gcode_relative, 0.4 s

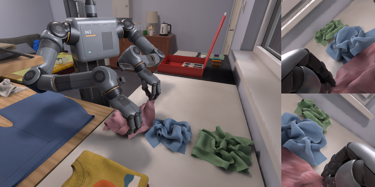R 661 -152 808, 7 2 -100, 97 23 7, 0, tips 17 46 120, 24 56 123, 6 54 123, -13 52 121. L 564 23 835, 6 1 -100, -95 -30 -6, 0, tips 14 -48 119, 24 -53 123, 6 -57 124, -13 -51 121. Base. Camera 1039 -415 1199, -69 55 -47, 63 78 0

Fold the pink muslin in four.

T1 G91 G1 X-5.0 Y0.9 Z35.7 A0.8 B-2.4 C2.6 S0.0
T1 M100 (thumb) 0.8 1.0 0.1
T1 M100 (ring) 0.1 -0.9 0.0
T2 G91 G1 X-1.7 Y9.2 Z25.8 A0.8 B-2.5 C-0.6 S0.0
